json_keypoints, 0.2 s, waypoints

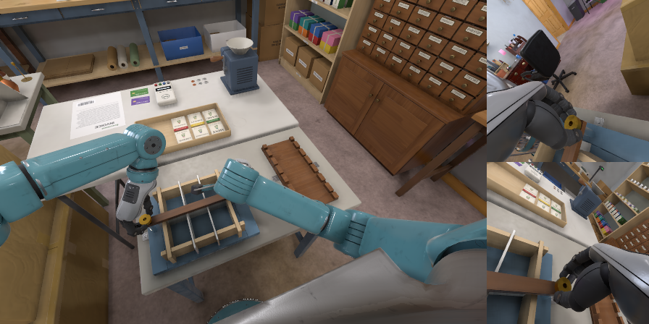R 435 -130 101, 0 0 -100, 87 -50 0, 22, tips 15 27 124, 24 64 125, 6 64 125. L 431 135 100, 0 0 -100, 79 -61 0, 21, tips 16 -27 124, 24 -63 124, 6 -63 124. Base. Camera 133 -27 622, 58 -22 -79, -36 -93 0
{"right": {"points": [434.9, -130.3, 220.6, 417.3, -119.4, 100.6, 453.7, -140.1, 100.6], "thumb": [14.8, 27.2, 124.3], "index": [23.7, 63.5, 124.7], "middle": [6.2, 64.5, 124.6]}, "left": {"points": [431.4, 135.2, 219.9, 447.4, 122.5, 99.9, 415.1, 147.7, 99.9], "thumb": [15.6, -26.7, 124.4], "index": [23.7, -62.5, 124.5], "middle": [6.0, -63.0, 124.5]}, "base": [0.0, 0.0, 0.000]}

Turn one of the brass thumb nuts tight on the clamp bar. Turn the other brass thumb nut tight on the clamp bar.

{"right": {"points": [435.7, -130.8, 220.6, 422.8, -124.0, 100.7, 447.1, -137.6, 100.5], "thumb": [14.8, 30.2, 124.3], "index": [22.7, 62.5, 124.7], "middle": [5.2, 63.5, 124.6]}, "left": {"points": [430.5, 135.4, 220.0, 441.3, 127.1, 100.0, 419.6, 143.6, 100.0], "thumb": [15.7, -29.7, 124.4], "index": [23.7, -61.5, 124.5], "middle": [6.0, -61.0, 124.5]}, "base": [-0.1, -0.1, 0.000]}
